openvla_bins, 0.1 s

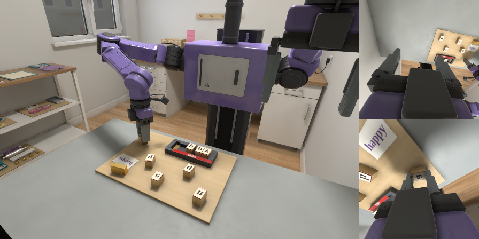R -136 60 743, -1 89 46, -51 -40 76, 36. L 188 -31 298, -1 89 46, -88 -22 41, 94. Camera 436, 1 -89 -46

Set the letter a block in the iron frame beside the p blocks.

128 128 128 128 128 128 68 128 128 128 128 128 128 255
